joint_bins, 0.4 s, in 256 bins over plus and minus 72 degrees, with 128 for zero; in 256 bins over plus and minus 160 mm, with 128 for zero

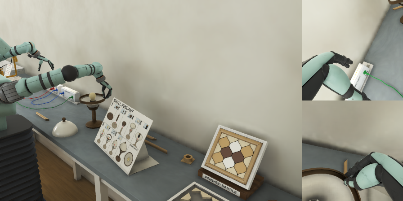R joints 104 58 -99 73 -117 89 -130, 607 -285 206, -21 13 -97, 74 -62 -25, 0, tips 13 32 105, 18 45 106, 2 45 105. L joints 67 90 -37 113 118 -84 46, 470 289 315, 0 -1 -100, -92 40 -1, 81, tips 12 10 103, 18 -89 104, 4 -89 105. Torso joints 282. Base. Camera -419 -1788 845, 65 67 -35, 72 -70 0

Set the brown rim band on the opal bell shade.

128 128 128 128 128 128 128 42 128 121 128 128 136 127 128 135 128 128 128 128 128 128 128 128 255 128 128 128 128 128 128 128 128 128 128 128 128 128
